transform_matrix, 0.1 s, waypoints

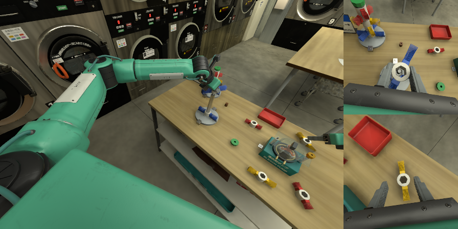R 729 -511 83, 49 23 -84, 42 -91 -1, 57. L 728 37 229, 55 -37 -75, -55 -83 0, 36. Base. Camera 129 28 653, 61 26 -75, 39 -92 0
right matrix: 0.764 0.416 0.493 0.729 0.345 -0.909 0.233 -0.511 0.545 -0.008 -0.838 0.083; gripper: 0.057
left matrix: 0.629 -0.554 0.545 0.728 -0.416 -0.833 -0.366 0.037 0.657 0.003 -0.754 0.229; gripper: 0.036
base: 0.000 0.000 0.000

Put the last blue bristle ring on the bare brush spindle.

right matrix: 0.760 0.424 0.493 0.728 0.354 -0.906 0.233 -0.511 0.545 -0.003 -0.839 0.083
left matrix: 0.635 -0.542 0.550 0.732 -0.402 -0.840 -0.364 0.037 0.660 0.010 -0.752 0.214; gripper: 0.027
